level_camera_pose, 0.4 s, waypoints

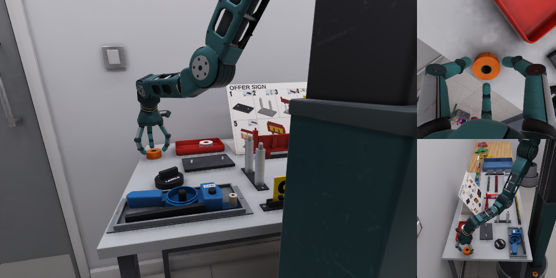R -223 234 729, 0 100 0, 40 0 -92, 67, tips 0 -41 153, 36 21 153, -36 21 153. Base. Camera 273, -1 27 96, 100 3 0
R444559432500600500540500408067t500500500i500500500m500500500 B500500500

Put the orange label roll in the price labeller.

R444561432500600500540500408068
